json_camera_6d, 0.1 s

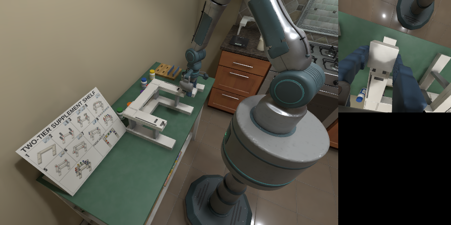R 117 -109 1039, -4 69 72, -42 64 -64, 57. Base. Camera 844, 4 -69 -72
{"arm": {"position": [0.117, -0.109, 1.039], "rotation": [0.906, 0.331, -0.264, -0.421, 0.644, -0.639], "gripper": 0.057}, "base": [0.000, 0.000, 0.000]}

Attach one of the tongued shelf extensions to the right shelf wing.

{"arm": {"position": [0.115, -0.107, 1.041], "rotation": [0.906, 0.332, -0.263, -0.422, 0.644, -0.638], "gripper": 0.047}, "base": [0.000, 0.000, 0.000]}
